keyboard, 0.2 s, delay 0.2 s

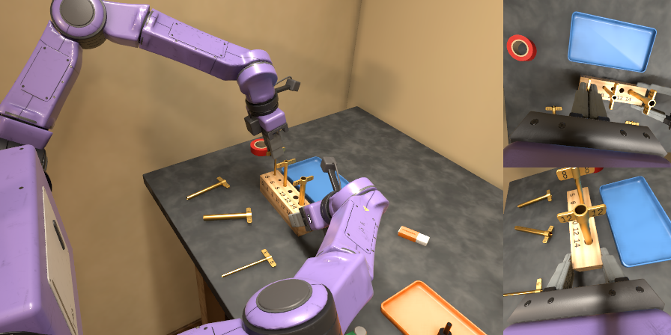R 115 615 671, -32 70 64, 89 0 45, 50. L 52 538 811, 23 97 10, 46 -2 -89, 7. Camera 658, 0 59 81, 100 1 0

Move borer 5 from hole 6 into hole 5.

R> x8 L> x7
